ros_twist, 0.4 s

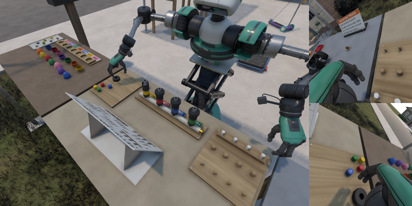R 539 -388 84, -1 0 -100, 86 -51 -1, 69, tips 15 5 124, 24 88 125, 6 89 126, -10 40 66, -22 40 59. L 479 511 126, -1 0 -100, -76 -65 1, 39, tips 15 -20 125, 24 -73 125, 6 -73 125, -10 -40 66, -21 -39 59. Base. Camera 991 375 699, -48 -48 -73, -67 74 -3

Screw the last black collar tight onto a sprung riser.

right_twist: {linear: {x: 0.002, y: -0.107, z: -0.072}, angular: {x: -0.02, y: -0.01, z: 0.03}}
right_gripper: {position: 0.069}
right_thumb: {thumb_x: 0.000, thumb_y: 0.000, thumb_z: 0.000}
right_index: {index_x: 0.000, index_y: 0.000, index_z: 0.000}
right_middle: {middle_x: 0.000, middle_y: 0.000, middle_z: 0.000}
right_ring: {ring_x: 0.000, ring_y: 0.000, ring_z: 0.000}
right_little: {little_x: 0.000, little_y: 0.000, little_z: 0.000}
left_twist: {linear: {x: 0.000, y: 0.000, z: 0.000}, angular: {x: 0.00, y: 0.00, z: 0.00}}
left_gripper: {position: 0.038}
left_thumb: {thumb_x: 0.000, thumb_y: 0.000, thumb_z: 0.000}
left_index: {index_x: 0.000, index_y: 0.000, index_z: 0.000}
left_middle: {middle_x: 0.000, middle_y: 0.000, middle_z: 0.000}
left_ring: {ring_x: 0.000, ring_y: 0.000, ring_z: 0.000}
left_little: {little_x: 0.000, little_y: 0.000, little_z: 0.000}
cmd_vel: {linear: {x: 0.000, y: 0.000}, angular: {z: 0.000}}
